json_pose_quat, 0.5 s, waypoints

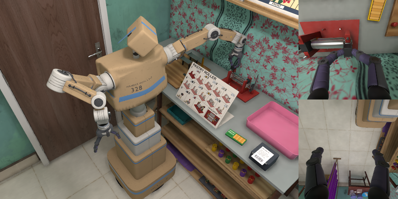R 273 -383 229, 0 0 -100, 0 100 0, 126, tips 0 -74 146, 0 74 147. L 194 783 178, 0 0 -100, -100 2 0, 16, tips 0 16 145, 0 -17 146. Base. Camera 1074 -679 1345, -58 42 -69, 60 80 -2
{"right": {"position": [0.273, -0.383, 0.229], "rotation": [0.001, 0.000, -1.000, 0.000], "gripper": 0.126, "thumb": [0.000, -0.074, 0.146], "index": [0.000, 0.074, 0.147]}, "left": {"position": [0.194, 0.783, 0.178], "rotation": [0.000, 0.701, -0.713, -0.002], "gripper": 0.016, "thumb": [0.000, 0.016, 0.145], "index": [0.000, -0.017, 0.146]}, "base": [0.000, 0.000, 0.000]}

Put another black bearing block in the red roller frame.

{"right": {"position": [0.274, -0.383, 0.229]}, "left": {"position": [0.193, 0.783, 0.165], "rotation": [-0.008, 0.701, -0.713, 0.010], "gripper": 0.001, "thumb": [0.000, -0.016, 0.126], "index": [0.000, 0.030, 0.114]}}
